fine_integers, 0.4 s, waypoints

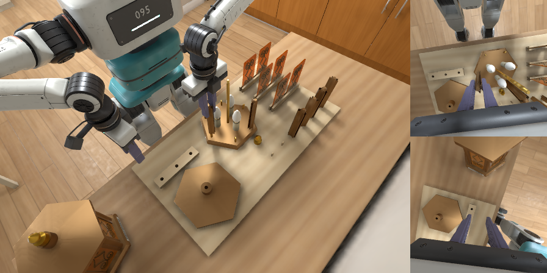R 372 -260 213, 0 0 -100, -98 -18 0, 44. L 401 6 196, 0 0 -100, -5 100 0, 20. Base. Camera 763 -265 781, -43 29 -85, 66 75 -8
37242,-26022,21335,24146,-20076,3,4370,40092,578,19626,771,-31387,-26,1970,0,0,0

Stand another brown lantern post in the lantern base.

37226,-26020,21338,24144,-20073,31,4370,40074,616,18749,766,-31401,-26,970,-15,5,1
